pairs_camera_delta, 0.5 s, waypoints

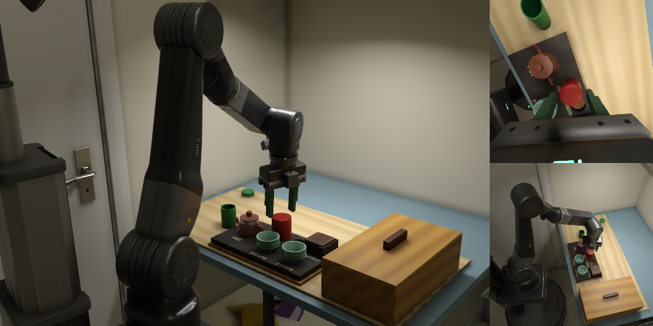R 90 116 1337, -2 92 38, 86 -18 48, 57. Base. Camera 641, -3 -95 -32

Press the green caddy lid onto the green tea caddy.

position x=-36 y=-60 z=+136 rotation rx=-1.4 ry=+2.6 rz=-0.1 | base forward=+0 left=+0 turn_left=+0.0
